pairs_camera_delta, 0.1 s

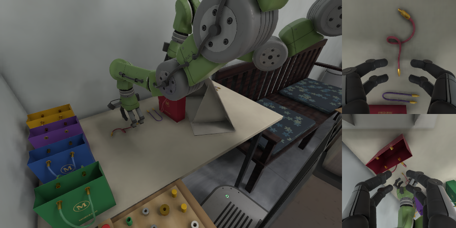R -10 -155 696, -27 78 57, 14 62 -78, 30, tips 18 -23 146, 18 23 147, -18 23 146, -18 -22 146. L -179 37 772, 2 81 59, -63 -45 64, 43, tips 19 29 131, 18 -30 131, -18 -30 130, -18 29 131. Base. Camera 509, -2 -81 -59

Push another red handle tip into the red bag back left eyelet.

R: position x=+2 y=+11 z=+8 rotation rx=-0.6 ry=+16.6 rz=+12.9 grip=-1 thumb thumb_x=+0 thumb_y=-1 thumb_z=+0 index index_x=+0 index_y=+0 index_z=+0 middle middle_x=+0 middle_y=+0 middle_z=+0 ring ring_x=+0 ring_y=+0 ring_z=+0 | L: position x=+0 y=+0 z=+0 thumb thumb_x=+0 thumb_y=+1 thumb_z=+0 index index_x=+0 index_y=+0 index_z=+0 middle middle_x=+0 middle_y=-1 middle_z=+0 ring ring_x=+0 ring_y=+0 ring_z=+0 | base forward=+0 left=+0 turn_left=+0.0
